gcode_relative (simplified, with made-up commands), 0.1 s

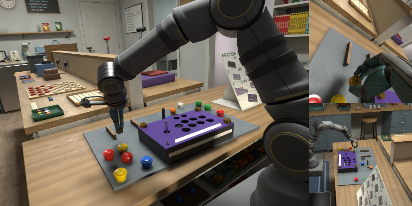R 517 188 80, 0 0 -100, 89 -46 0, 19, tips 13 22 104, 20 53 105, 6 53 105. Base. Camera -64 377 358, 83 -47 -31, -51 -86 -6

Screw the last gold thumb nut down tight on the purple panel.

G91 G1 X-10.8 Y4.2 Z6.5 A0.1 B-0.1 C6.5 S3.8
